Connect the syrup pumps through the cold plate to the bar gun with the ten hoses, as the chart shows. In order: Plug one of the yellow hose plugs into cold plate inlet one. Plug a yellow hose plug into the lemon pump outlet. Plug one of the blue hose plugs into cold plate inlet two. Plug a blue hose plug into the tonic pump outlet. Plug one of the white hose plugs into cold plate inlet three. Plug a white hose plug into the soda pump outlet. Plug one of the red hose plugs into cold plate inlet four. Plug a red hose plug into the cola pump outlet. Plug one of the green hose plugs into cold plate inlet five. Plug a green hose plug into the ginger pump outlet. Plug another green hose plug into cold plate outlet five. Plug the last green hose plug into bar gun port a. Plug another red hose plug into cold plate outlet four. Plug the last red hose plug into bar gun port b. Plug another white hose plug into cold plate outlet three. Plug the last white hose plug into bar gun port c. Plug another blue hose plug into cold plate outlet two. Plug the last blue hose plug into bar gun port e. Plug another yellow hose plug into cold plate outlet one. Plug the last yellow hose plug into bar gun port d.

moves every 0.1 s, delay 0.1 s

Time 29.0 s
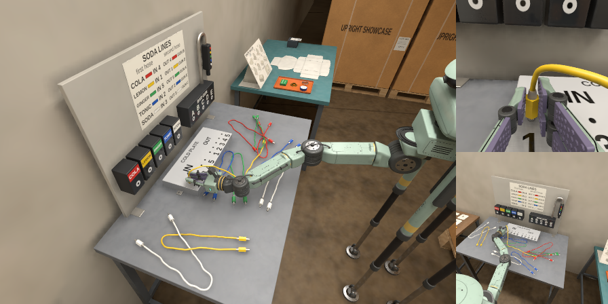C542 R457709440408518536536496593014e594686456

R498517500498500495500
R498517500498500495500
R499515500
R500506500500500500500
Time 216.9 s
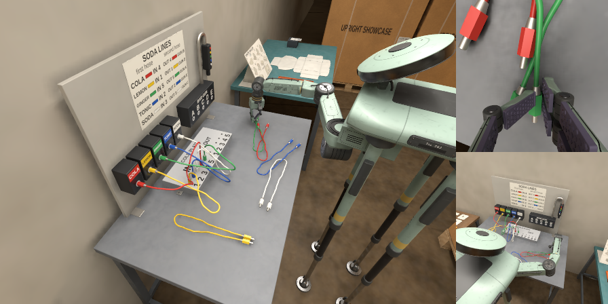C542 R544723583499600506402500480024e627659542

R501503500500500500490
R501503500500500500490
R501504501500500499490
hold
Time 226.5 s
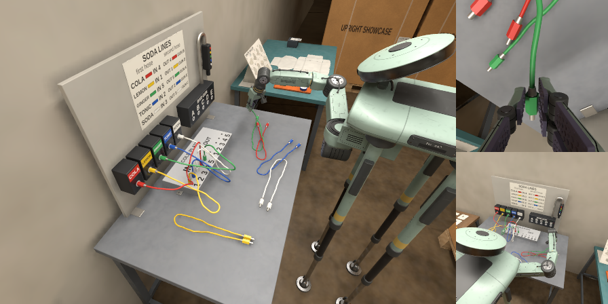C542 R535694573475592531420498440016e639645536

R497466474515477505500e526504494
R498465474516477504500e524510496
R498464474518478504500e522504493
R498465475519479503500e521496490
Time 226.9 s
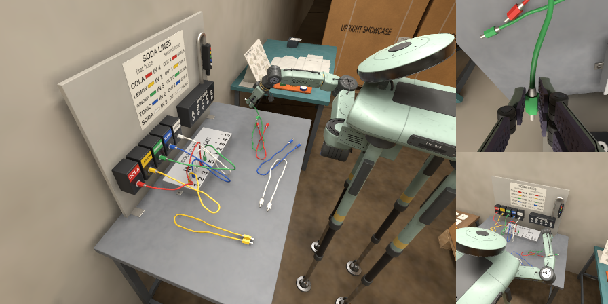C542 R534681563459582539441509420016e647646534

R498465474520480502500
R498465474521481502500
R498466475521482501500
R497465475522483501500e514493490
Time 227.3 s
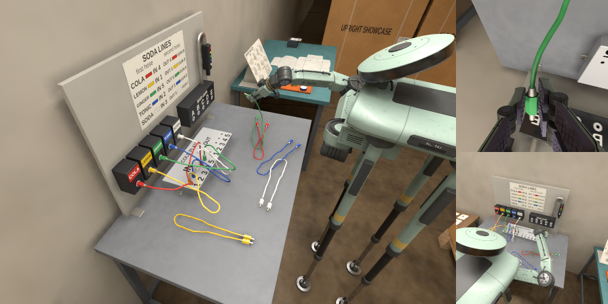C542 R534666552444567548464533413016e655645530

R497463474523484501500e513491489
R498463475524485500500e512492490
R498463477525486500500e510493491
R498462479525487500500e509493491
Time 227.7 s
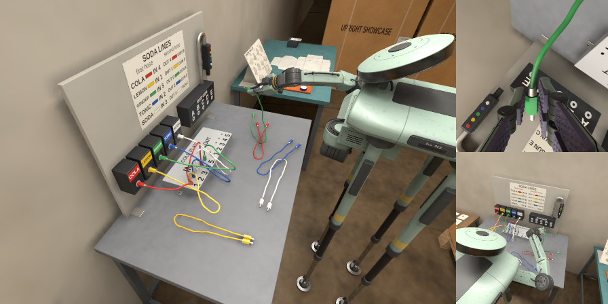C542 R533649540431547555485565426016e662640525

R498461480525488499500e506497495
R499460482526490499500e500506503
R499459484527491499500e500505503
R499458485528492500500e503498497
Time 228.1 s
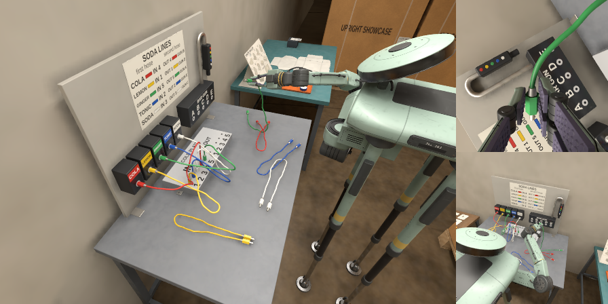C542 R532634533423529557495586450016e663640524

R499456486529494499500e504489492
R499455487529495499500
R499456490528496499500e497500502
R499456493528497500500e495504505
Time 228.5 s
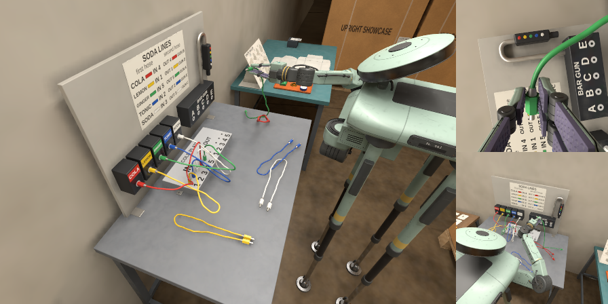C542 R532614527418504557500600493016e663637522

R500455495529499500500
R500455495529501500500
R500456496528502500500e493498503
R500456499528503500500e491503507
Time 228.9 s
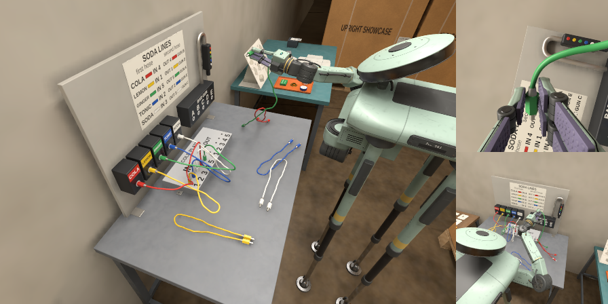C542 R532597525418484555501596529016e663636522

R500455500529504500500e491502507
R500454499529505501500e488502508
R501454499528507502500e485502510
R501456501527508502500e483505511
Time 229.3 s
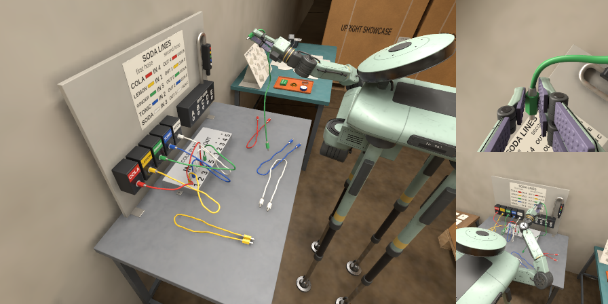C542 R532578525422462549504576565016e658636524

R501458501526509502500e485501508
R500461500523509502500
R500472499514505502500
R500483499505502501500e493499503
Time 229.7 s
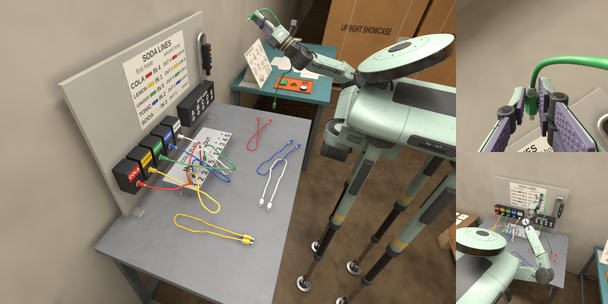C542 R532561525429444542512550586016e653635527

R500493500
R500498501500500500500
hold
hold
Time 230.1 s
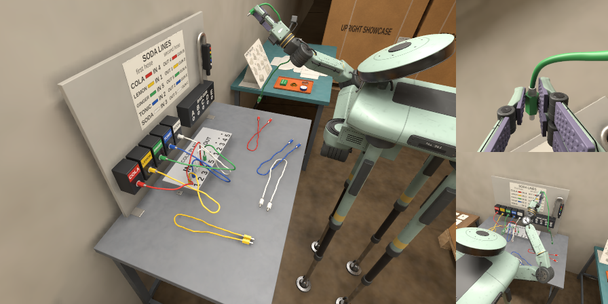C542 R532558525429443541512548587016e651635527

hold
hold
hold
hold
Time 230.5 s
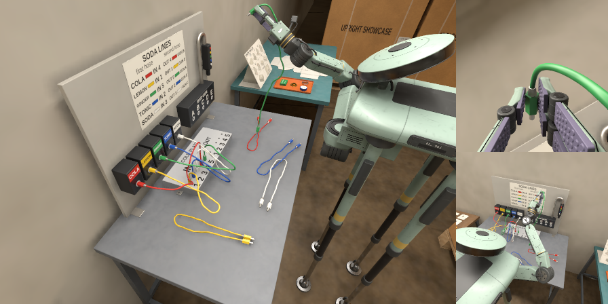C542 R532558525429443541512548587016e651635527

hold
hold
hold
hold
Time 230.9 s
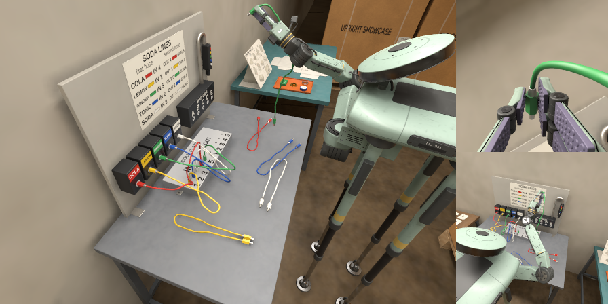C542 R532558525429443541512548587016e651635527

hold
hold
hold
hold
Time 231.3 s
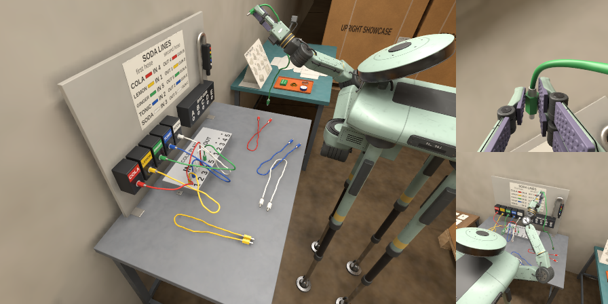C542 R532558525429443541512548587016e651635527

hold
hold
hold
hold
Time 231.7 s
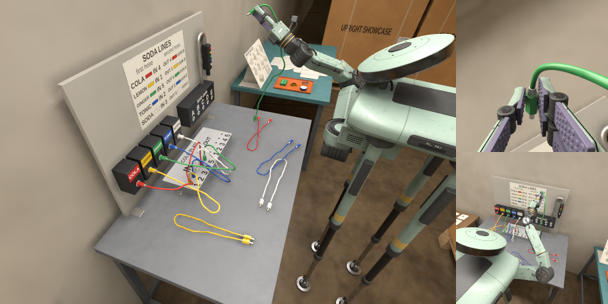C542 R532558525429443541512548587016e651635527

hold
hold
hold
hold
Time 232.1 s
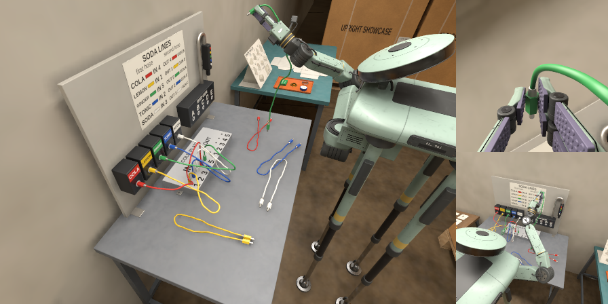C542 R532558525429443541512548587016e651635527

hold
hold
hold
hold
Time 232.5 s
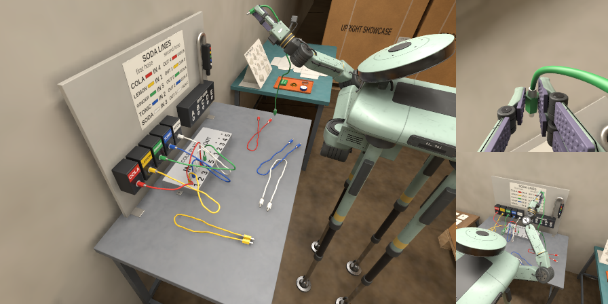C542 R532558525429443541512548587015e651635527

hold
hold
hold
hold
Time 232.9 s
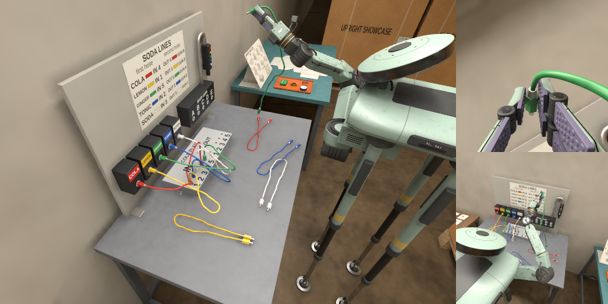C542 R532558525429443541512548587015e651635527

hold
hold
hold
hold
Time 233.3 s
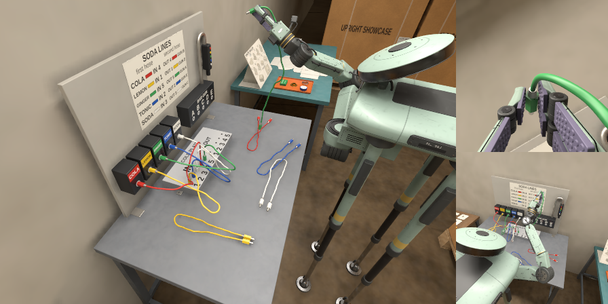C542 R532558525429443541512548587015e651635527

hold
hold
hold
hold
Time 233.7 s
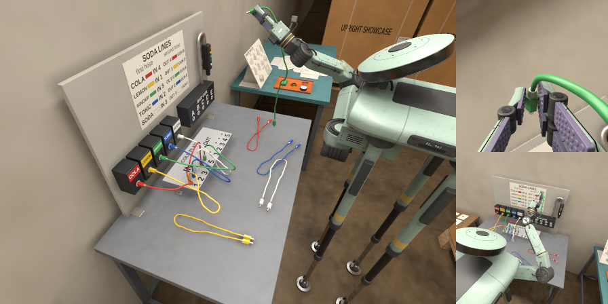C542 R532558525429443541512548587015e651635527

hold
hold
hold
hold
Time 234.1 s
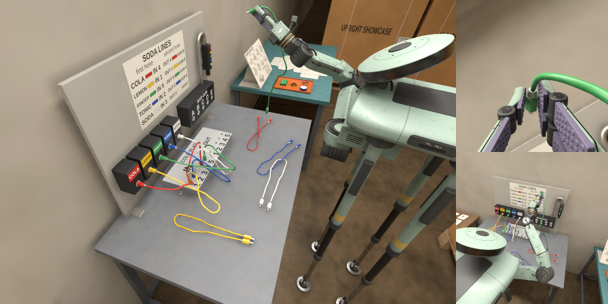C542 R532558525429443541512548587015e651635527

hold
hold
hold
hold
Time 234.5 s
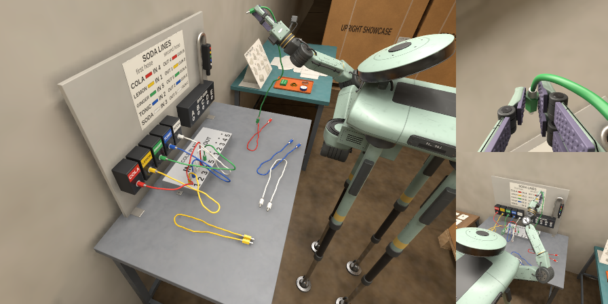C542 R532558525429443541512548587015e651635527

hold
hold
hold
hold
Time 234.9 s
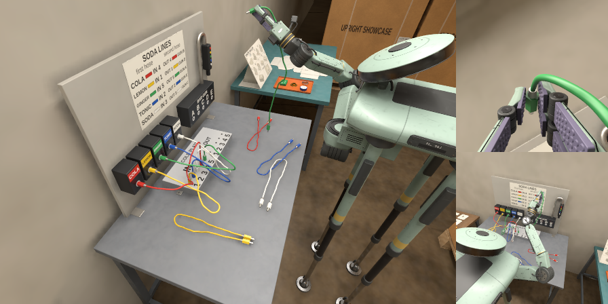C542 R532558525429443541512548587015e651635527

hold
hold
hold
hold
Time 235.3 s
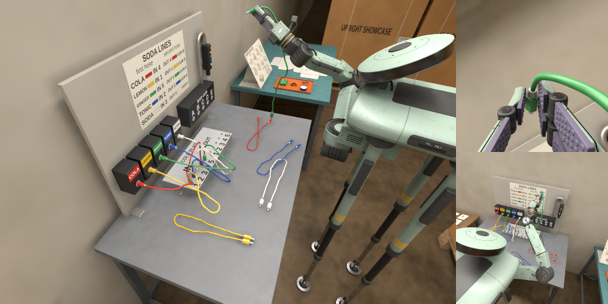C542 R532558525429443541512548587015e651635527

hold
hold
hold
hold
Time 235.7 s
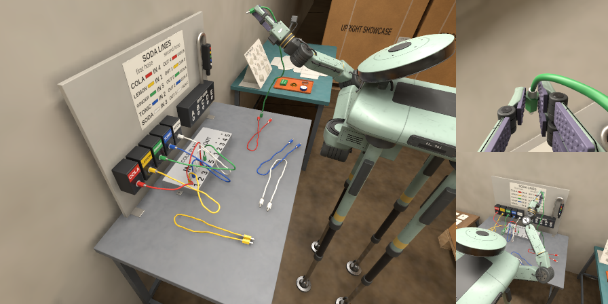C542 R532558525429443541512548587015e651635527

hold
hold
hold
hold
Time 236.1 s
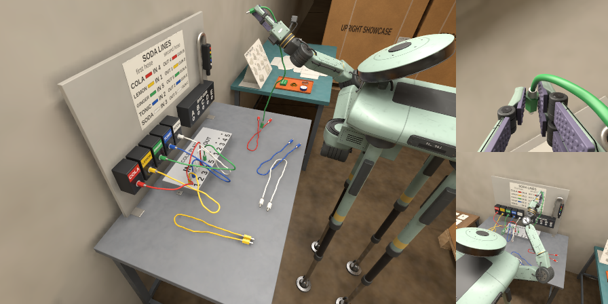C542 R532558525429443541512548587015e651635527

hold
hold
hold
hold
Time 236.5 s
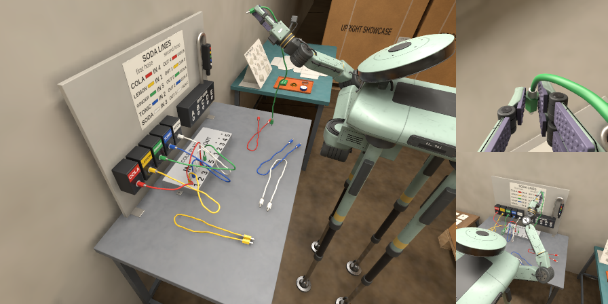C542 R532558525429443541512548587015e651635527

hold
hold
hold
hold
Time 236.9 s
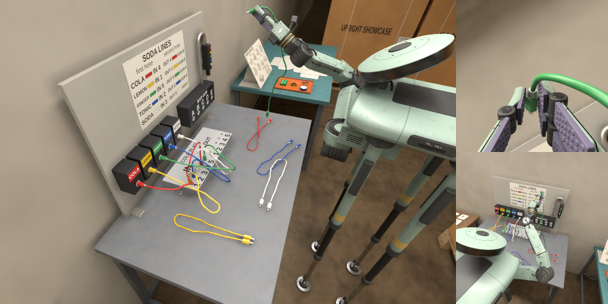C542 R532558525429443541512548587015e651635527

hold
hold
hold
hold
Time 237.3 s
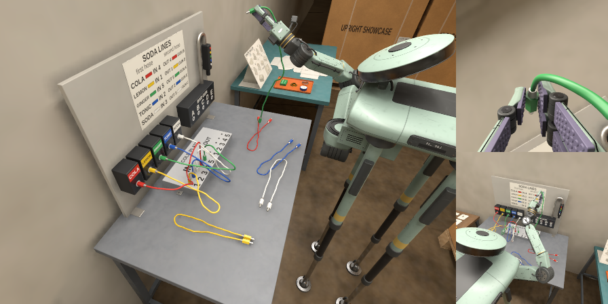C542 R532558525429443541512548587015e651635527

hold
hold
hold
hold
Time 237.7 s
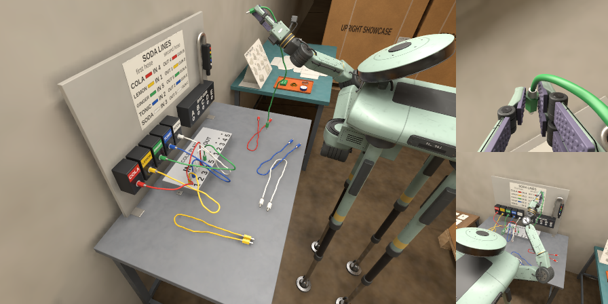C542 R532558525429443541512548587015e651635527

hold
hold
hold
hold
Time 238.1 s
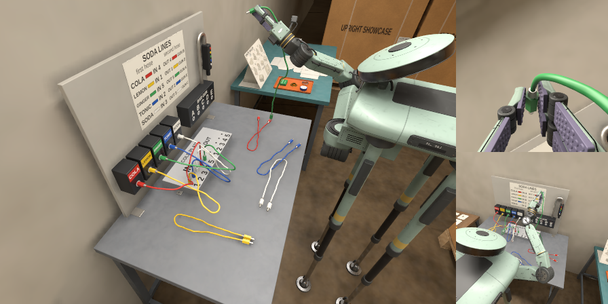C542 R532558525429443541512548587015e651635527

hold
hold
hold
hold
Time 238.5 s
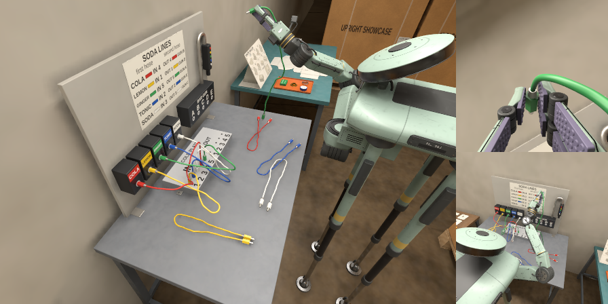C542 R532558525429443541512548587015e651635527

hold
hold
hold
hold
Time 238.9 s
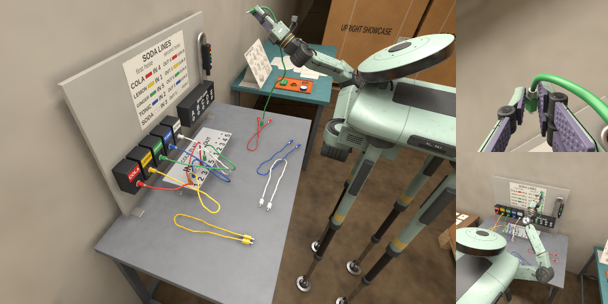C542 R532558525429443541512548587015e651635527

hold
hold
hold
hold
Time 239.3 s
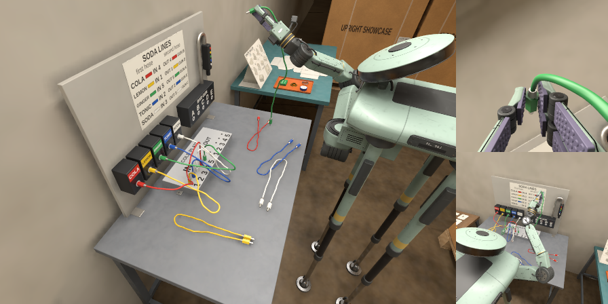C542 R532558525429443541512548587015e651635527

hold
hold
hold
hold
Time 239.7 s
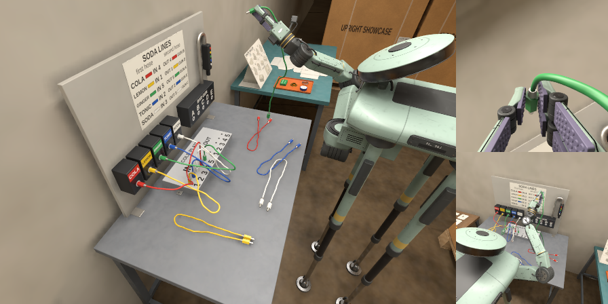C542 R532558525429443541512548587015e651635527

hold
hold
hold
hold
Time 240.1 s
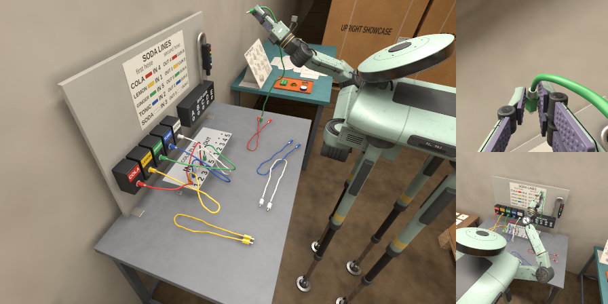C542 R532558525429443541512548587015e651635527

hold
hold
hold
R501505501
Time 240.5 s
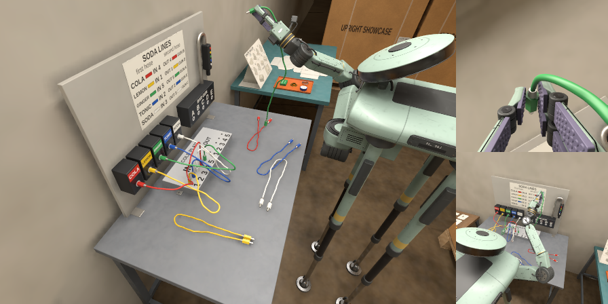C542 R532558525429443541512548587015e651635527

R503512503
R506524506
R509536509
R512547512
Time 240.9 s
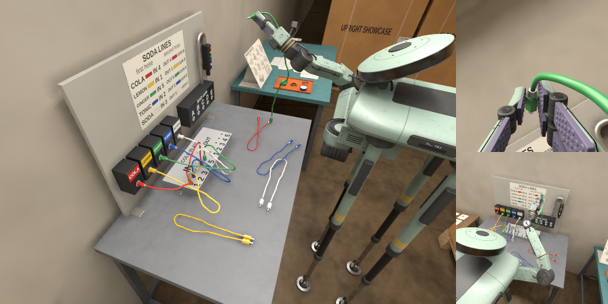C542 R534565527429443541512548587015e652639529

R515554515
R518555518
R521553521
R529541528e534554486
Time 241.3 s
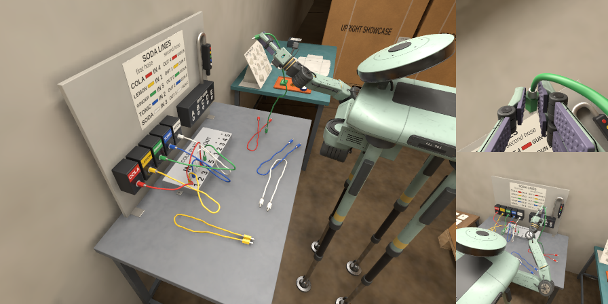C542 R541588533429442541512548587015e660661532

R536528534
R537514534
R531504529
R521500521
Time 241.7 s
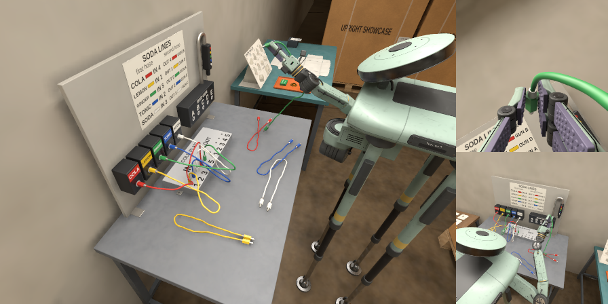C542 R555598546429443541512548587015e673681525

R512500513
R502504505500501499500
R494510501500501497500
R484519497501501494500
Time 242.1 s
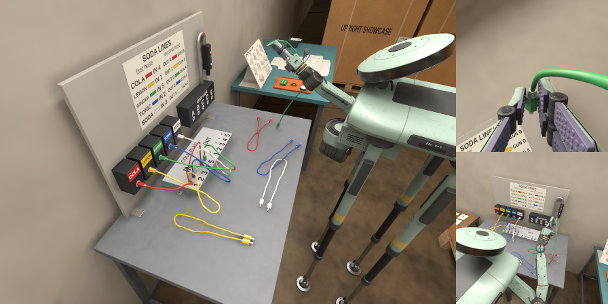C542 R559599551429443542513548587015e678683521

R477528495501501491500
R469537494501502488500
R464544493502502486500
R462546492502501485500
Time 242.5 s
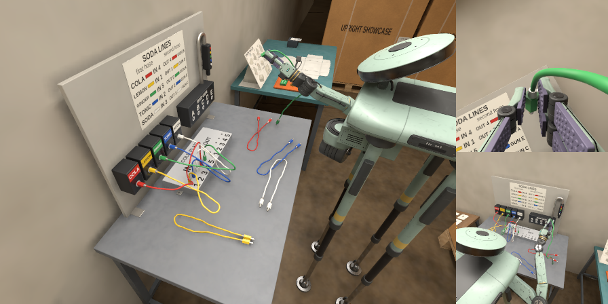C542 R548612549423453542521543588015e678681521

R461548492502501485500
R461549492503501484500
R462549491503501484500
R464549490503500485500
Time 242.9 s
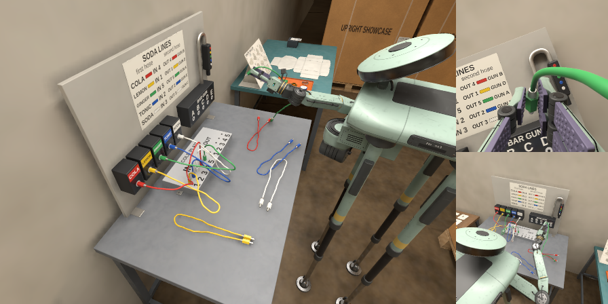C542 R532632546415468542531534589015e672675526

R466551489503500485500
R468553488503500484500
R471552486503499484500
R472553485503499484500
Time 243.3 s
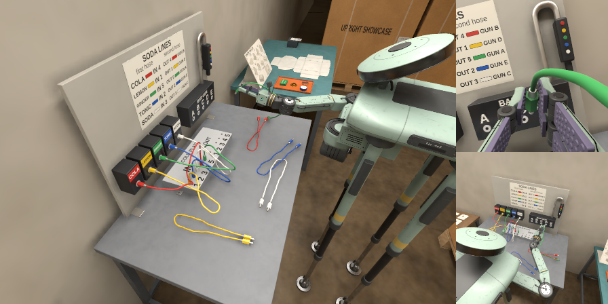C542 R517656540409487540537521590015e661668533

R472554485503499485500
R473554486503498485500
R474555486503497485500
R476555489503497485500
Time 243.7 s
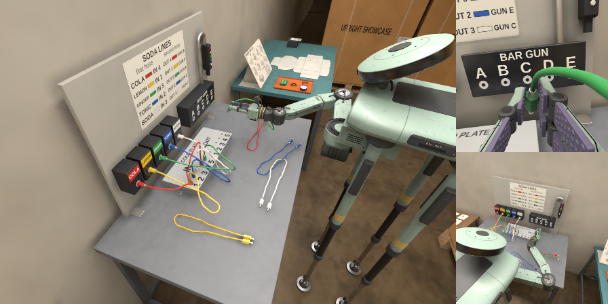C542 R506676535408502538538510592015e651665537

R478554492503497486500
R482547497502498491500
R486539500501499496500
R491527501
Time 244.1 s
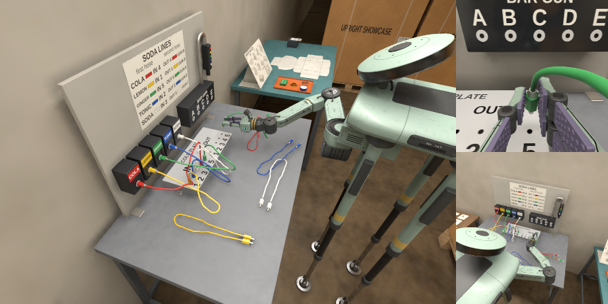C542 R497699532408515536536500593015e636669542

R495516501
R498506501
hold
hold
